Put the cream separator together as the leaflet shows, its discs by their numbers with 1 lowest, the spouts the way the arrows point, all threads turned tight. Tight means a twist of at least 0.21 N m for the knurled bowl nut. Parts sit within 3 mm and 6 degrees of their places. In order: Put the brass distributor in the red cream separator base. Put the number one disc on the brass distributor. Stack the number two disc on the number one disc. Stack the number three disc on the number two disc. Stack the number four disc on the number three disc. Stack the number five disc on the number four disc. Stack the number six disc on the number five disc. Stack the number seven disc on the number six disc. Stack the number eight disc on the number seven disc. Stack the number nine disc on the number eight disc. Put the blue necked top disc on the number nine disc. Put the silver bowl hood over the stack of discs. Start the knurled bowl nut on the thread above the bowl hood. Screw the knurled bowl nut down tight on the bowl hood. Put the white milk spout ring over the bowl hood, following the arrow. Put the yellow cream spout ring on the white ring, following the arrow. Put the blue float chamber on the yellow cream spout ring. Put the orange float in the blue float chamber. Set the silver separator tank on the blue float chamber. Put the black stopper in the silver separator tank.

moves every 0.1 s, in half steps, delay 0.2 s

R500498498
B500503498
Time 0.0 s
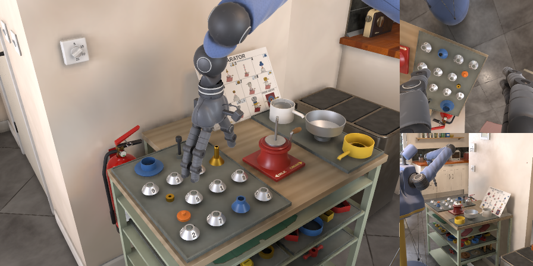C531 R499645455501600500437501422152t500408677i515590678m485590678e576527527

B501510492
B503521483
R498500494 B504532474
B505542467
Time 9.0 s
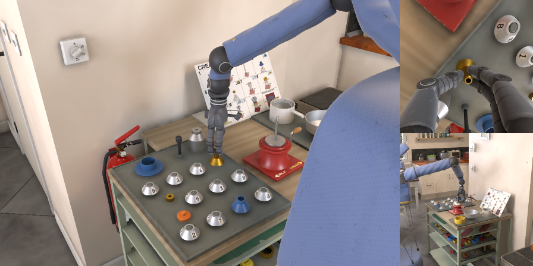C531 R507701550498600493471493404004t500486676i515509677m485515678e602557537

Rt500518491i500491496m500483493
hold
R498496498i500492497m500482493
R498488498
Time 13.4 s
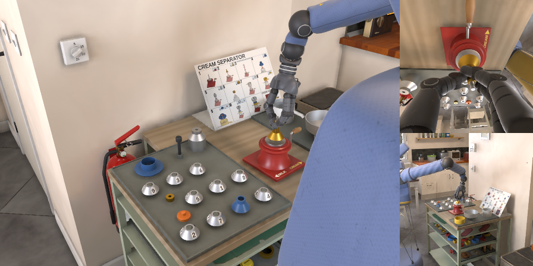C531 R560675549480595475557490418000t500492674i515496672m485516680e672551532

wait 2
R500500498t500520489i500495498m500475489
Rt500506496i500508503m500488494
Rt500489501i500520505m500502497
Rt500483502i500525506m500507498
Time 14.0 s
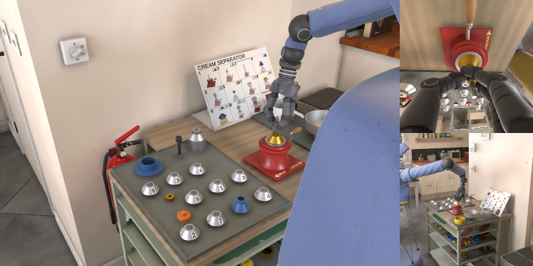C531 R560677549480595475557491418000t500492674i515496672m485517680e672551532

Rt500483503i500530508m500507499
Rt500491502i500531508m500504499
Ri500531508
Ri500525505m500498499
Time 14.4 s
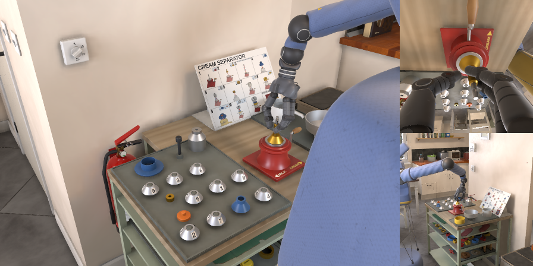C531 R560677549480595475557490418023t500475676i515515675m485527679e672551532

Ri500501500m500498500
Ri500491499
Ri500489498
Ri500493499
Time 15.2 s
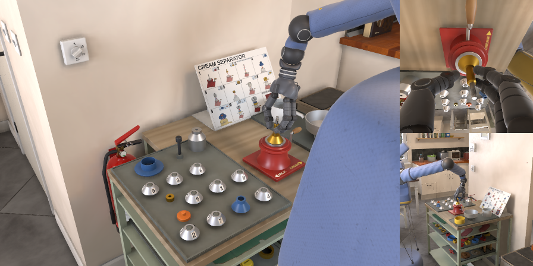C531 R560677549480595475557490418027t500475677i515524678m485524678e673551532

R498432496
R487418487t500492500i500508500m500508500e499462486
R467422474504498496500t500484500i500517500m500517500e479454489
R444452459506498494500t500482500i500519500m500519500e452464501
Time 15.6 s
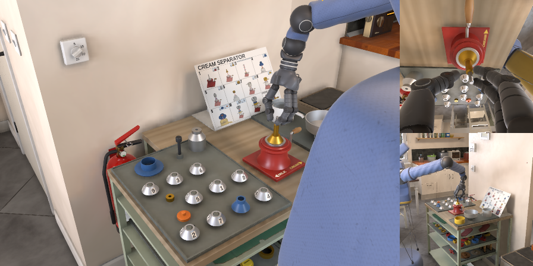C531 R559664548480595475557491418030t500473677i515525678m485526678e674545530

R427496446508500492500m500513500e429484514
R419534439509500490500e412500523
R421552439511500491500m500502500e402508524
R423552441510500493500
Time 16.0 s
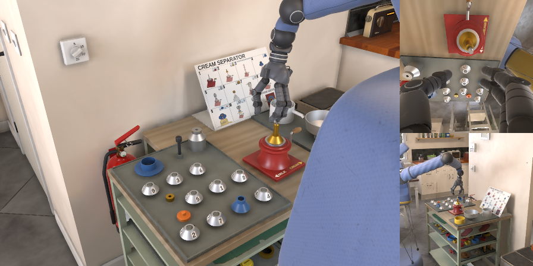C531 R546662538485597481557493418065t500456677i515543678m485543678e660540531

R425554439510500493500
R425556439508500492500
R423556441508500492500e385522513
R423554441510500493500e381520507
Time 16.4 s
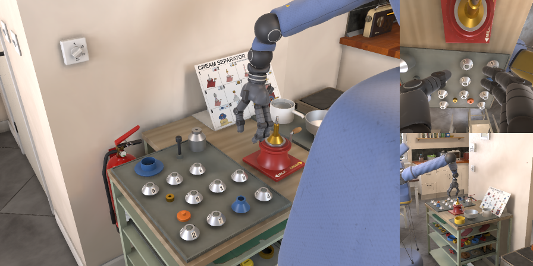C531 R532673528491599488557495418066t500455677i515544678m485544678e643542535

R423556441510500493500e376522501
R425554443510502493500
R431554446508502494500
R443550455508500496500
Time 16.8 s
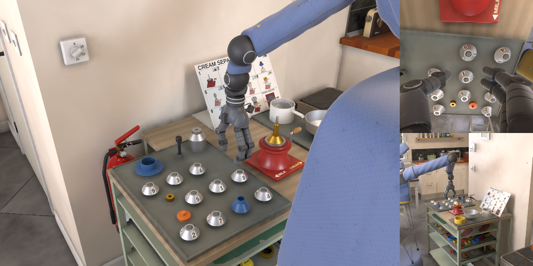C531 R514687515498600495556497417066t500455677i515544678m485544678e610547535

R460548468506500496500
R473538478
R487528487502500498500
R494514494
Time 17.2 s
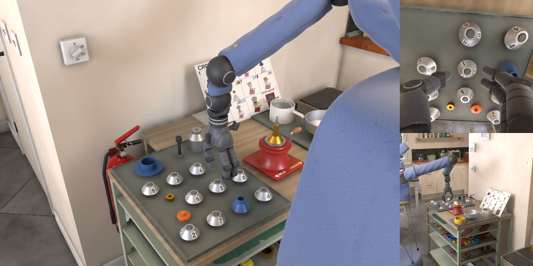C531 R505697508501600499556499417066t500455677i515544678m485544678e594554534

R498504496
hold
hold
R500510498t500503500i500498500m500498500e498508502
R502524500t500509498i500494499m500494499e496516504
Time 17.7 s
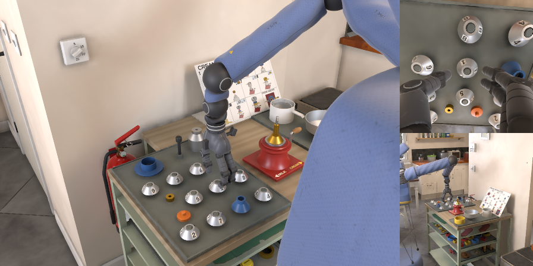C531 R505699507501600500556499417066t500455677i515544678m485544678e592555534

R502540500t500504500i500497500m500497500e496530508
R502546500t500499500i500499500m500499500e492536508
R500538498
R498522496i500501500m500501500
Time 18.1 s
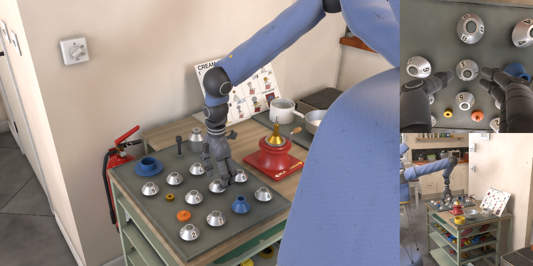C531 R505706507501600500556499417057t500461676i515540678m485540678e590560535

R498510496
hold
hold
R500498498
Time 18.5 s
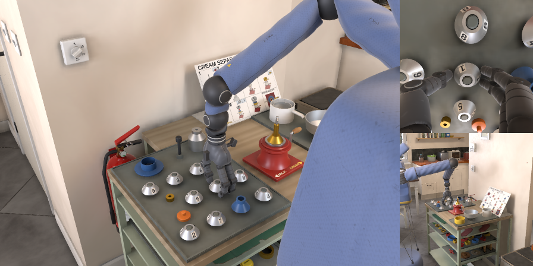C531 R505710507501600500556499417060t500458676i515541678m485541678e589562535

R500496498
hold
Rt500504500i500496500m500496500
Rt500505500i500495500
Rt500505500m500495500
Rt500500501i500495500m500495500
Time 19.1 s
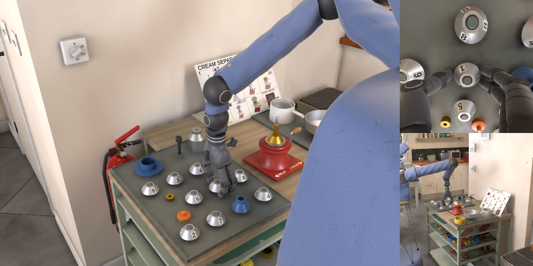C531 R505710507501600500556499417056t500460676i515538678m485539678e590562535

Rt500502500i500499500m500499500
Rt500506499i500497500m500498500
hold
Rt500507498i500496499m500496499
Rt500506499
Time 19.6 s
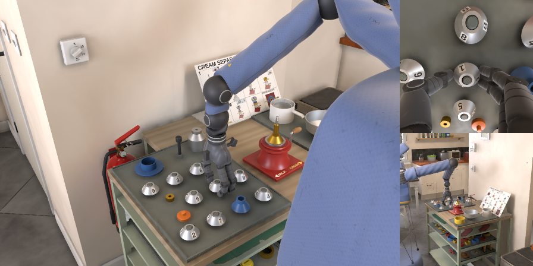C531 R505710507501600500556499417053t500462677i515537678m485538678e590562535

Ri500495499
hold
R498496498
R498488498
R500478498
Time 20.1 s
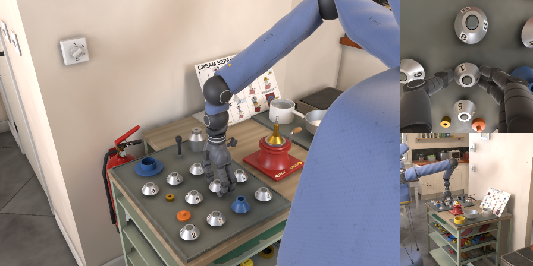C531 R505710507501600500556499417053t500462677i515537678m485537678e590562535

R504456500
R512436505
R527420518e548444497
R546412531e570436498
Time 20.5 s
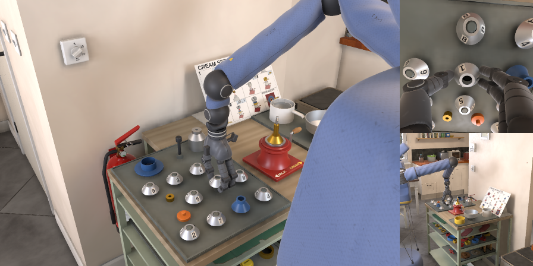C531 R506702508501600500556499417053t500462677i515537678m485537678e593557535

R562414540e586442499
R569422546e594450500
R575432551e596458498
R579438555e596462496
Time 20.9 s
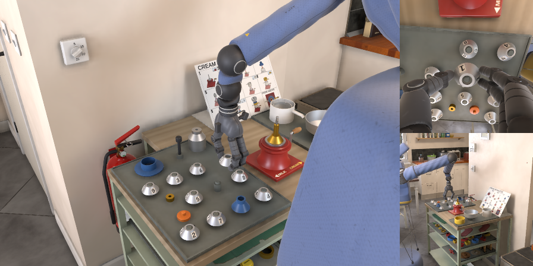C531 R516686515501600500556500417053t500462677i515537678m485537678e605546534

R581442555e599464492
R583442557e597468488
R581444555e593472486
R581444555e589474483
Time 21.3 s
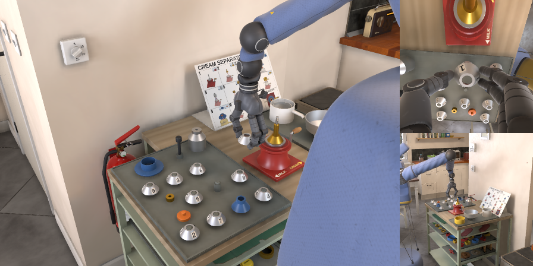C531 R535672529501600500556499417053t500462677i515537678m485537678e632535532

R579444553e585476481
R575448551e577482481
R564464542e563488484
R552480535
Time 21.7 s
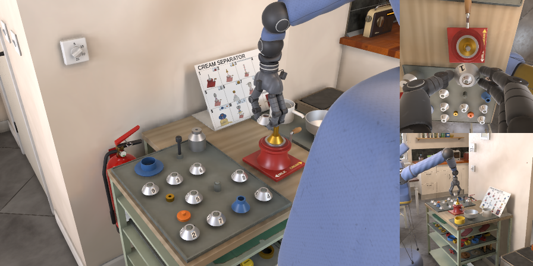C531 R552661541500600499556499417053t500462677i515537678m485537678e651530528

R531498522
R513508511
R504508502
hold
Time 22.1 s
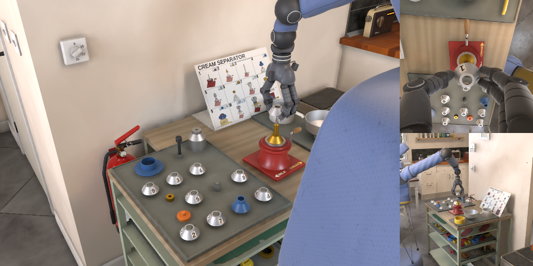C531 R560659546501600499556499417053t500462677i515537678m485537678e658529527

hold
hold
R498510496
R498526496
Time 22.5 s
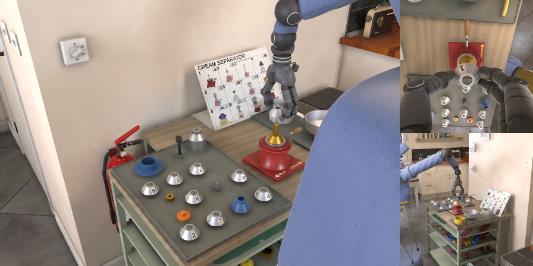C531 R561660547501600499556499417053t500462677i515537678m485537678e658530527

R498548496e504556526
R498562498e506570532
R500560498e502562528
R498548496e497540518
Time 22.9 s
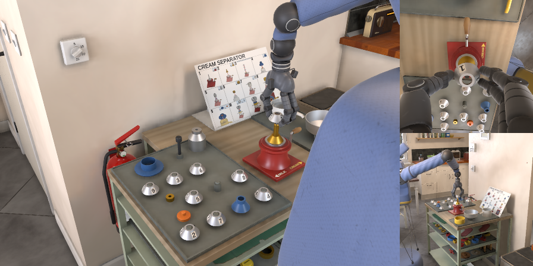C531 R560670546501600499556499417053t500462677i515537678m485537678e658539531

R498538496e495528512
R498534496e495522510
R498530498
R498532498
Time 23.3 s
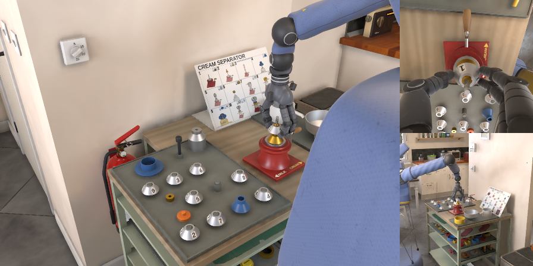C531 R560679546501600499556499417053t500462677i515537678m485537678e656545534

R500526498
R500518498t500504499i500497499m500497499
Rt500501500i500499500m500499500
R498502496t500499500i500501500m500501500
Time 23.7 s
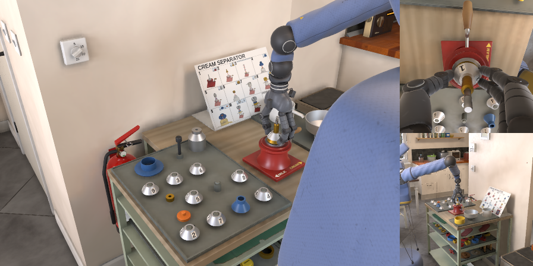C531 R560685546501600499556499417053t500462677i515537678m485537678e655548536

Rt500498500i500503501m500503501
Rt500497500i500504501m500504501
Rt500497500i500505501m500505501
Ri500506501
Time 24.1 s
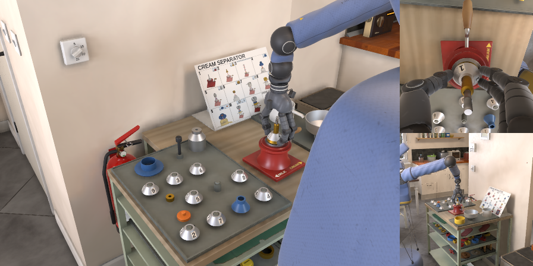C531 R560685546502600499556498417056t500459677i515537678m485538678e655549536

Ri500504500m500506500
Rm500507501
Rt500499500m500505501
Rm500500501
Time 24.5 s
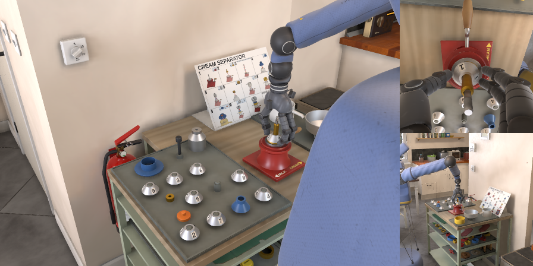C531 R560686546502600499556498417062t500457677i515542678m485541678e655549536

Ri500499500m500498500
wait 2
R496486496
R493472490t500498500i500502500m500502500
R476462471500498500500
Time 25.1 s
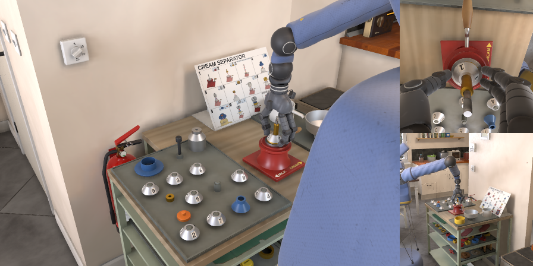C531 R560686546501600499556499417063t500456677i515542678m485542678e655548536

R455464447500496500500
R438480428500494500500e444486503
R429500418500494500500e427494508
R425514413500494500500e419506511
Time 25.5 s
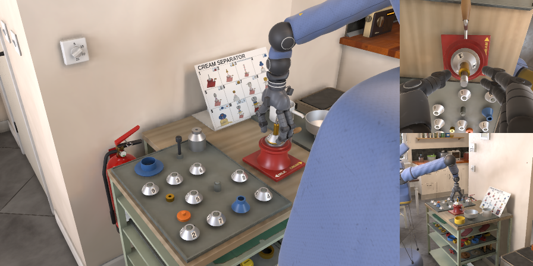C531 R554679539501600500557499418067t500455677i515544678m485544678e649544535

R425518413e417514511
R427520414498496500500e415520509
R429518416498494500500e414518505
R427518414500494502500e410518501
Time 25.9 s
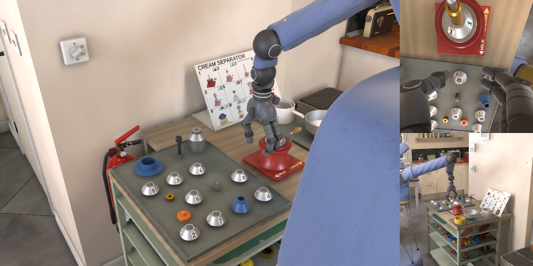C531 R539682521501600500560499420067t500455677i515544678m485544678e630546537

R427520414500494502500e410518499
R427520414500494500500e404520494
R427520416500494500500e400522490
R427520416500494500500e405524488
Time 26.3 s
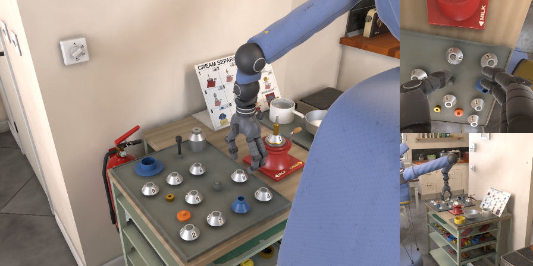C531 R524687503501600500564499423067t500455677i515544678m485544678e608548535

R427518416500494502500e407524484
R427520414500494502500e405528480
R427520416e403526474
R427518416498496500500e402528468
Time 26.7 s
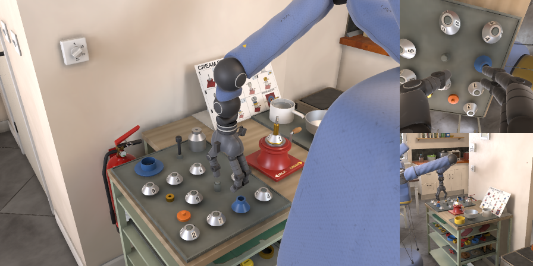C531 R510691488501600500567499426067t500455677i515544678m485544678e592551533

R429518416498494500500e408526466
R431520418500494502500e410526463
R436518424500494502500
R446512437
